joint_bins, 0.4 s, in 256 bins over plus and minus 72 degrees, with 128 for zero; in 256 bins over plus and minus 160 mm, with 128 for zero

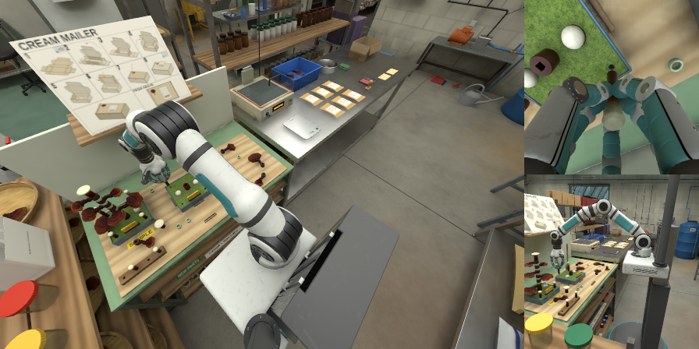R joints -9 46 81 0 53 14, 683 95 138, 0 0 -100, 99 -10 0, 9, tips 0 -11 146, 12 -3 146, 8 11 147, -8 11 146, -11 -3 147. Torso joints 720. Base. Camera -8 133 856, 39 -44 -81, -74 -67 0

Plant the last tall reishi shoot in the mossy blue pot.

127 128 131 126 123 130 0 128 128 128 128 128 128 128 128 128 128 128 128 128 128 128 128 128 128 128
